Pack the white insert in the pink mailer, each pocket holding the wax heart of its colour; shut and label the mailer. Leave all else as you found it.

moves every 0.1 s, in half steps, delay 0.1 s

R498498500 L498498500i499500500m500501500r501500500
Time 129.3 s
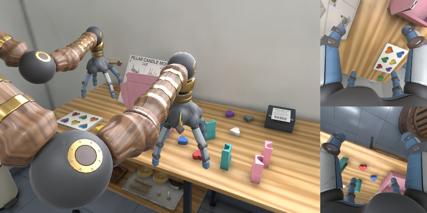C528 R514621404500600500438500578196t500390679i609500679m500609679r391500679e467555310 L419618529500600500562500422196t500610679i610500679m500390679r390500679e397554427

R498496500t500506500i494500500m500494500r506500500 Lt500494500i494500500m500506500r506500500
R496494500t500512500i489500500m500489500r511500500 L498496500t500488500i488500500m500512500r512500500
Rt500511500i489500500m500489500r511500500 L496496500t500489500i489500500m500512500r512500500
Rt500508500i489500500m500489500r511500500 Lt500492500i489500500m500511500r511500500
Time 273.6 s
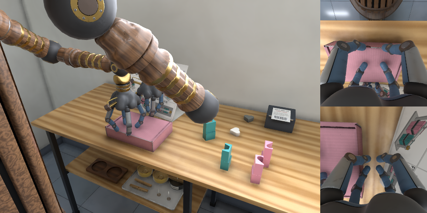C528 R480642507488599506595510530029t500475679i524500679m500524679r470499681e529584408 L457637465498600497405497470070t500546678i546503679m500457678r456501679e367562516

R506446502r503500499e514476514 L490466512t500499500i498497500m500500501r502499500
R520438498r505501498e522474508 L484466522t500493500i492497500m500506501r508499500
R540440488502500498500t500498500i502500500m500503500r503501498e528478494 L476468528502502500500t500490500i489498500m500510501r511500500
R566454474504500496500r501501499e536488466 L472474536t500490500i489500500m500511500r511500500
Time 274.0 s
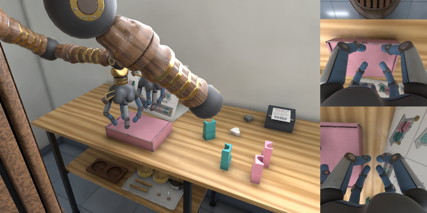C528 R485630506489599507595509530030t500475679i525500679m500525679r474499679e534580408 L454630470498600497404498471059t500540678i540500679m500462679r462500679e362558519

R588470463508500494500e538494440 L470478542504500498500t500490501i488500500m500512500r512500500
R604484457514502490500e539502418 L470482542t500490501i488500500m500512500r512500500
R610490455520502486500e535504404 L470482542504502498500t500489500i488500500m500512500r512500500
R612492453522502482500e529506396 L470484542t500488500i489500500m500506500r506500500
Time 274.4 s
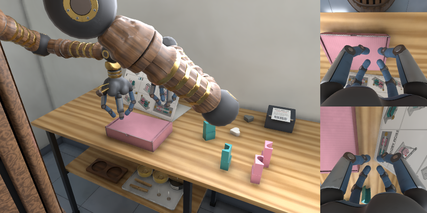C528 R510625497497598521596497529034t500473679i526500679m500527679r474500679e542580390 L447625480500600500404500472029t500525679i525500679m500477679r477500679e352553521

R612492453524502482500e521504392 L468484544t500494500i494500500m500506500r506500500
R610492455524502482500e515504392 L468484544502500500500i498500500m500501500r501500500
R612492455524502482500e507504392 L468484542504502500500t500496498i493500497m500508497r508500497
R612494455524502482500e499504394 L472486538t500498500i498500500m500502500r501500500
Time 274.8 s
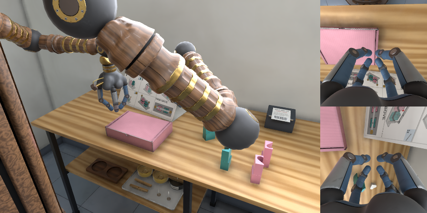C528 R532623490509593536595481526034t500473679i526500679m500527679r474500679e546582364 L440622489501600501404501473020t500520679i520500679m500481679r481500679e342548522

R612494455524502482500e491502396 L476488532502500500500i499500500
R612496455524502480500e483502400 L484492522m500498501r498500501
R610498455524502480500e477502404 L488494514
R610502453524502482500e471502408 L494498506
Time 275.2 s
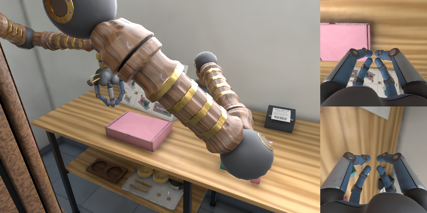C528 R558622481521583552591464520034t500473679i526500679m500527679r474500679e543582341 L437620494501600502404501473018t500519679i518500679m500481679r481500679e336546522

R612504453526502482500e467502416
R610508453526502482500e465504424
R610512453526502482500e466502436
R610514453524502482500e472498448
